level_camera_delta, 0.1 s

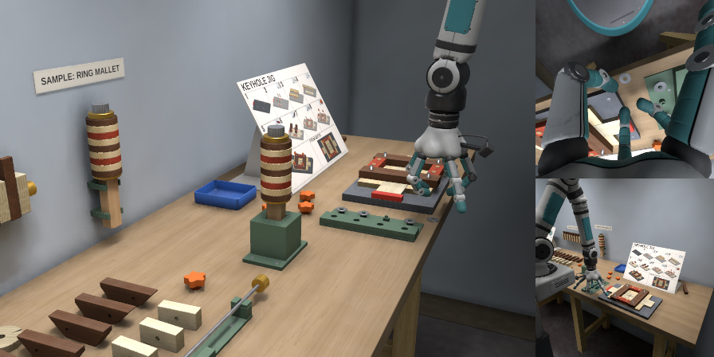R 356 409 1099, 0 100 0, -98 0 20, 37, tips 0 -28 133, 112 -37 129, 16 21 133, -15 21 132, -113 -37 129. Base. Camera 1309, 0 32 95, 100 1 0

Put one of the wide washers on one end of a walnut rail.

R500500500500500500501t500495500i501500500m499499500r501499500l500499500 B500500500
